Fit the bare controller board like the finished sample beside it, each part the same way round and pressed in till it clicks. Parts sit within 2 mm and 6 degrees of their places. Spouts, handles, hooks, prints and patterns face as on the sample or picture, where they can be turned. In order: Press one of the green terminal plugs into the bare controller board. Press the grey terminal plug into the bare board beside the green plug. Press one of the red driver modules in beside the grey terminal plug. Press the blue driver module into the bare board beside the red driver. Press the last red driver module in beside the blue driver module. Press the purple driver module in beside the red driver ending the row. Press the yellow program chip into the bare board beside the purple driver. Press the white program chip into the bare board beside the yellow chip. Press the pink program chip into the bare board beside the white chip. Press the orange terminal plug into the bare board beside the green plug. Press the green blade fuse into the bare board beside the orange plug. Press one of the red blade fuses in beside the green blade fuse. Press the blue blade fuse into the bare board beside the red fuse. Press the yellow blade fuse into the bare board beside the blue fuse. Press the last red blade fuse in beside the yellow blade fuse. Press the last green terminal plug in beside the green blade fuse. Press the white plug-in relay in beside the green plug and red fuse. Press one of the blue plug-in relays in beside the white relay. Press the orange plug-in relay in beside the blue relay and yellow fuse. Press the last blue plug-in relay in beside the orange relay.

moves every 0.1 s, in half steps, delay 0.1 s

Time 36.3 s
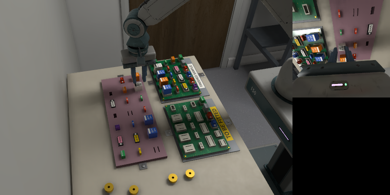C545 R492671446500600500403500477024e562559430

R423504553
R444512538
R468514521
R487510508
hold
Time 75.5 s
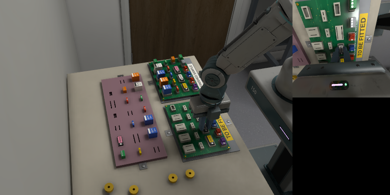C545 R548680399500600500597500523012e596549384

hold
R500512500500500500512
hold
hold
hold
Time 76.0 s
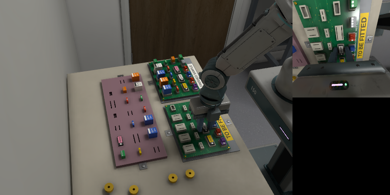C545 R548682399500600500597500523024e595550383

R500494500
R500472500
R496452499
R478454497
R453474493
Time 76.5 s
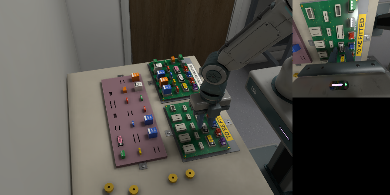C545 R548676399500600500597500523024e598547385

R417492485e464534468
R397498482
R388500479
R386502481
R386500481500500500500
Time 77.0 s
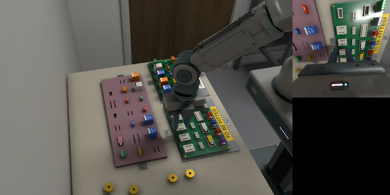C545 R526674395500600500597500523024e590555379

R388500479
R386500479
R386500481
R386500481e433568500
R392500481e435570504
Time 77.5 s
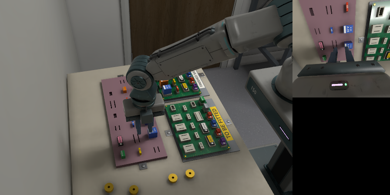C545 R497674389501600500597499523024e573569376

R413502485
R439500491
R468498495
R488498498
hold
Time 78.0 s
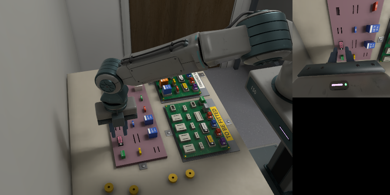C545 R480674386500600500597500523024e561582378

hold
hold
R500524498
R500546498
R500550500
R500530500
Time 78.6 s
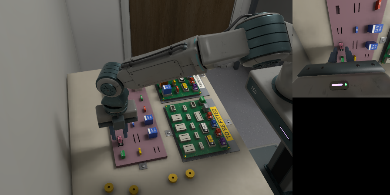C545 R481678386500600500597500523024e560584378

R500512502
R500504500
hold
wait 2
R500500500500500500475
R500502500
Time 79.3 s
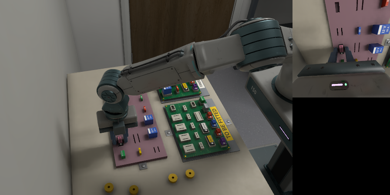C545 R480682386500600500597500523024e559586378

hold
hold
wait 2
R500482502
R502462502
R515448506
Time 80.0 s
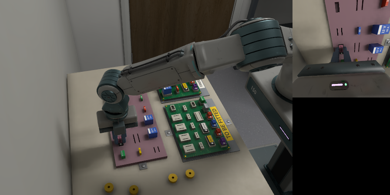C545 R480682386500600500597500523012e560585378

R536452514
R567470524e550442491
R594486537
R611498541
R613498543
